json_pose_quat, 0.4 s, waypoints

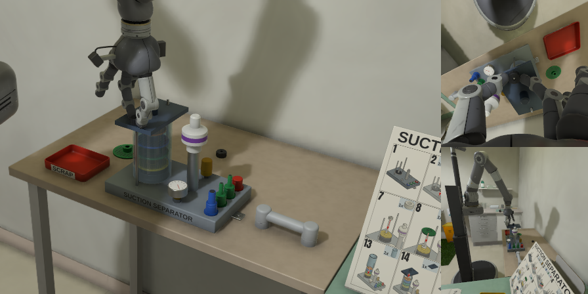R 395 -217 210, 0 0 -100, 68 73 0, 22, tips 0 -24 175, 30 120 161, 0 21 178, -30 118 163. Base. Camera -742 -644 782, 86 18 -47, 24 -97 6
{"arm": {"position": [0.395, -0.217, 0.210], "rotation": [0.000, 0.365, 0.931, 0.000], "gripper": 0.022, "thumb": [0.000, -0.024, 0.175], "index": [0.030, 0.120, 0.161], "middle": [0.000, 0.021, 0.178], "ring": [-0.030, 0.118, 0.163]}, "base": [0.000, 0.000, 0.000]}

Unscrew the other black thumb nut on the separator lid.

{"arm": {"rotation": [0.000, -0.019, 1.000, 0.000], "gripper": 0.006, "thumb": [0.000, -0.016, 0.172], "index": [0.030, 0.113, 0.166], "middle": [0.000, 0.006, 0.173], "ring": [-0.030, 0.113, 0.166]}}
